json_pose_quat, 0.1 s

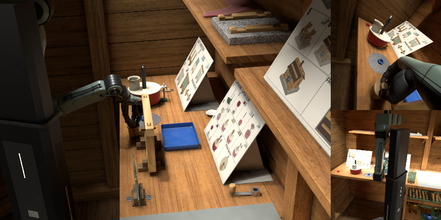R 305 -245 75, 0 0 -100, 96 -28 0, 17, tips 20 34 148, 31 70 150, 8 71 150, -13 49 77. Base. Camera -1229 -937 954, 85 29 -44, 31 -95 -4
{"arm": {"position": [0.305, -0.245, 0.075], "rotation": [0.002, 0.800, 0.600, -0.001], "gripper": 0.017, "thumb": [0.020, 0.034, 0.148], "index": [0.031, 0.070, 0.150], "middle": [0.008, 0.071, 0.150], "ring": [-0.013, 0.049, 0.077]}, "base": [0.000, 0.000, 0.000]}

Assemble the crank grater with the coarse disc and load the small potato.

{"arm": {"position": [0.305, -0.245, 0.092], "gripper": 0.002, "thumb": [0.020, 0.045, 0.145], "index": [0.030, 0.064, 0.148], "middle": [0.008, 0.066, 0.148], "ring": [-0.013, 0.049, 0.073]}}
